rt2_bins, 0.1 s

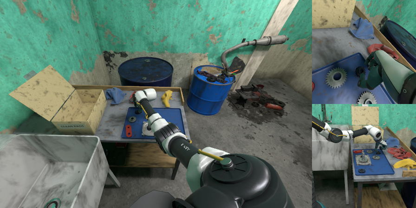R 651 -365 831, 2 16 -99, 99 -13 0, 19, tips 17 23 106, 17 70 108, 6 44 74, -10 40 66, -22 39 60. Base. Head -39 41. Camera 71 -58 1473, 57 -48 -67, -63 -78 2

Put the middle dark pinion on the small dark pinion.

0 128 129 124 128 128 128 205 128 128 128 128 128 128 128 128 128 128 128 128 128 128 128 128 128 128 128 128
